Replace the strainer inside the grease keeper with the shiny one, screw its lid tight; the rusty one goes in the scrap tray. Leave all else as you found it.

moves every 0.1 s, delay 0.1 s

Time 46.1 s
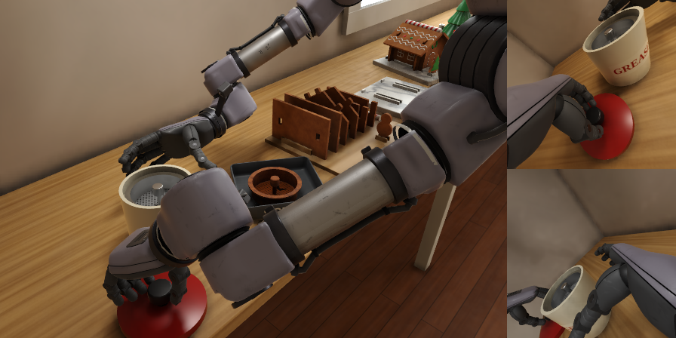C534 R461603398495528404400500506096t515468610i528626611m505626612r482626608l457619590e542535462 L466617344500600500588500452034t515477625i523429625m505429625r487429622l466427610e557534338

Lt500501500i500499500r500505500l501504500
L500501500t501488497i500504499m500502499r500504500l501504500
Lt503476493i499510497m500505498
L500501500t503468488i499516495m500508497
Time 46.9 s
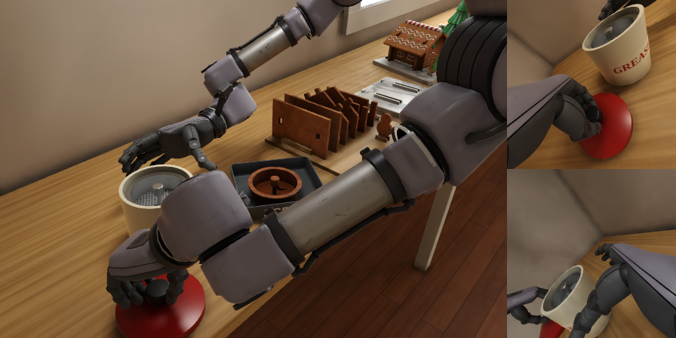C534 R461603398495528404400500506096t515468610i528626611m505626612r482626608l457619590e542535462 L466617344499600500588501452027t514473624i522431625m505431625r488437622l468436609e557534338

R500501498t500502502i500496503m500499502r500499501l501498502 L501499500t505473491i499516496m500511497
R499505491t500504505i499493505m500495504r500495504l501495505 L501490500
R499509483t500504505m500495504 L500479500t505475492m500510497
R499512478t500504504i500498501m500499500r501495504 L499467500t504476492i499515496
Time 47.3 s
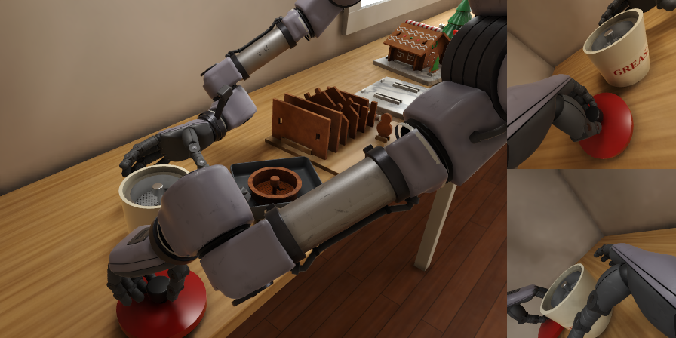C534 R461604396495528404400500506096t515471614i528621615m505623614r482623611l458614594e541535461 L467614344500600500588500452027t514473624i522431626m505431626r488437621l468436609e558534338

R498514478t500504502i500497501m500499500 L500458501t503477493
R498512481t500498499i500499500m500498501r500499501 L499451503t503478493i499514496m500509497
R499509485t500501501i500501500m500501500 L498450508t503479493
R500506492t500504502i500498501m500499500 L497455520500499499500
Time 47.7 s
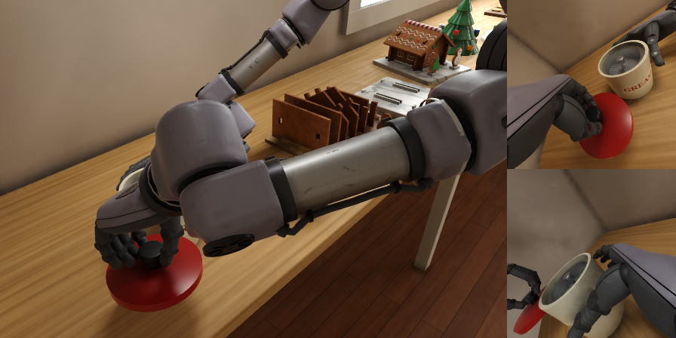C534 R460609388494527404400500506096t515474616i527618616m505622615r483619613l458614595e533536456 L466599344499600500588500452027t515473624i522431626m505431626r488437621l468436609e564532333

Rt500512506i500493503m500497501 L496462532500498499500
Rt500498498i500500501m500499501 L494475542501498500500
Rt500497498i500502499m500501500 L493485548501498500500t503477493i499515496
Rt500497498i500500501m500496504r500496503l501497502 L493497549
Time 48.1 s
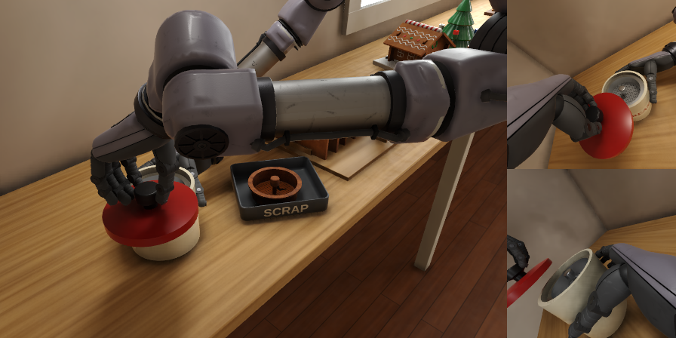C534 R460610386495528404400500506096t515477618i527616618m505620616r483620613l458614595e531536455 L464582359500600500589500454027t515473624i522431625m505431626r488437621l468436609e565534340

Rt500498499i500501499m500499501r500499500l500500499 L493504546500499500500
Rl500501499 L494509538500499500500
Rr500502499 L496511530501499500500
L498510518501499500500
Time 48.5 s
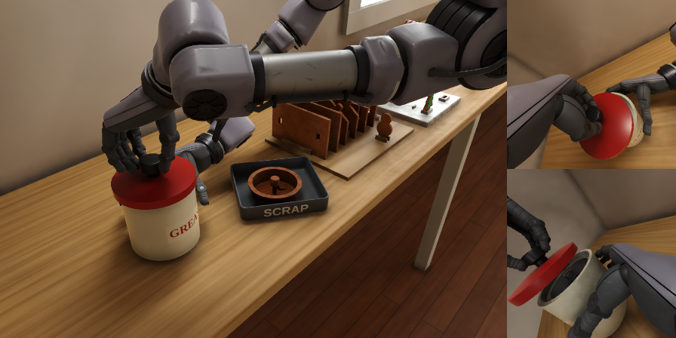C534 R460610386495528404400500506096t515475617i527618617m505619617r483618614l458614594e531536455 L461584377500600500590500456027t515473624i522431625m505431626r488437621l468436609e562535363

L499506509
L499503503
hold
hold
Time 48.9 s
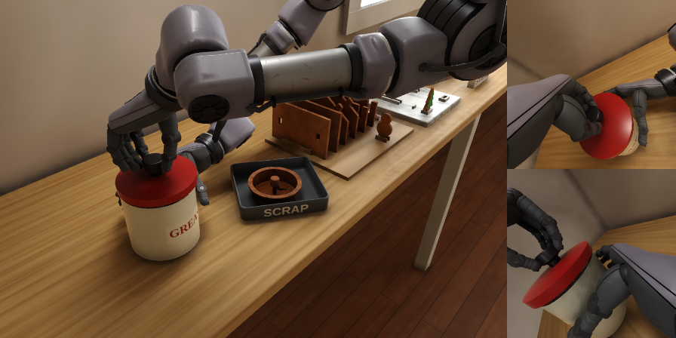C534 R460610386495528404400500506096t515475617i527618616m505620617r483619614l458614595e531536455 L461587381500600500590500457027t515473624i522431625m505431626r488437621l468436609e561534369

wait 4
R499500499
hold
hold
hold
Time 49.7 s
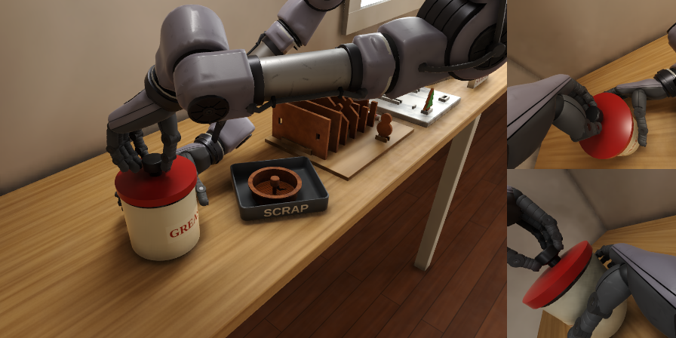C534 R460610385495528404400500506096t515475617i527618616m505620617r483619614l458614595e530536455 L461587381500600500590500457027t515473624i522431625m505431626r488437621l468436609e561534369

hold
L500502500
L500504499
L500504499
L499504500
L499504501
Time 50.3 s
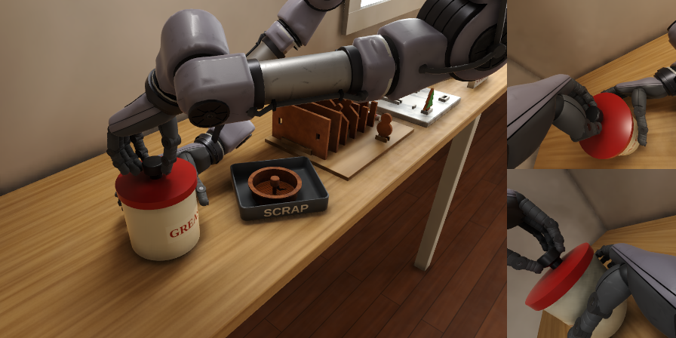C534 R460610385495528404400500506096t515475617i527618616m505620617r483619614l458614595e530536455 L461588381500600500590500457027t515473624i522431625m505431626r488437621l468436609e561535369

L500504500
L500504500
L500504500
L500500500
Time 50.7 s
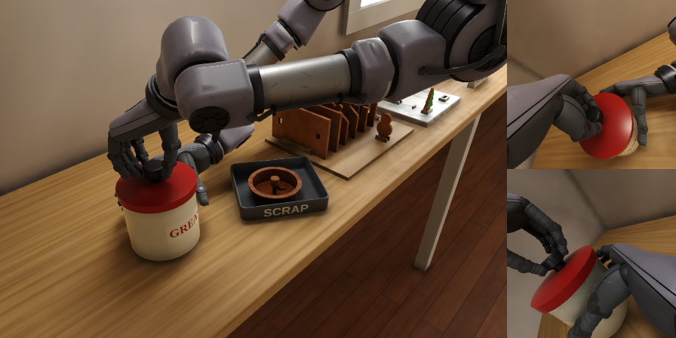C534 R460610385495528404400500506096t515475617i527618616m505620617r483619614l458614595e530536455 L461590381500600500590500457027t515473624i522431625m505431626r488437621l468436609e561535369

hold
L500500500
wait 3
L500500500499504500500
L500500500499525500500t503480494i499513496
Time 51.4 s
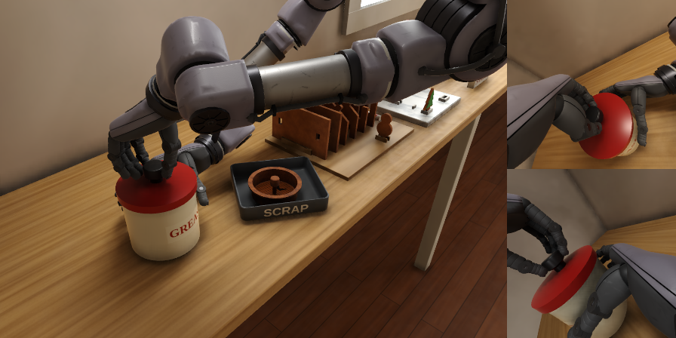C534 R460610385495528404400500506096t515475617i527618616m505620617r483619614l458614595e530536455 L461590381500600500590500456027t515474624i522431625m505431625r488437621l468436609e561535369

L500501500499547500500t503482495i499512497m500508497
L500501499500558499500t503483495i499511497
L500501499500561499500t502484496i499510498m500507498
L500501499500560499500
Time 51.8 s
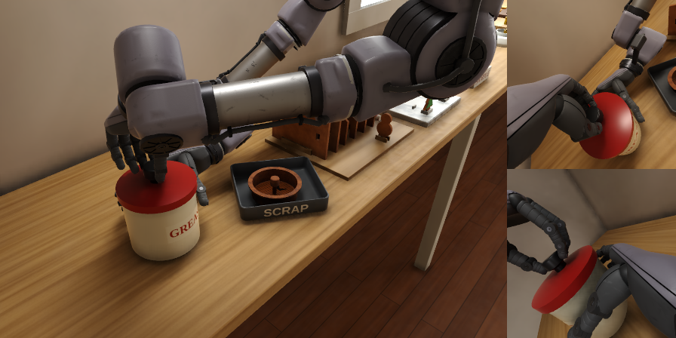C534 R460610385494528404400500506096t515475617i527618616m505620617r483619614l458614595e530536455 L461590381500600499543499410028t515474624i522431625m505432625r488437621l468436609e550536360

L500501499500562499500t501488497i499508498m500505498
L500501500500561499500t500496499i500503499m500502499
L500500500500558499500t500501500i500499500m500499500
L500500500500537499500r500499500l500499500
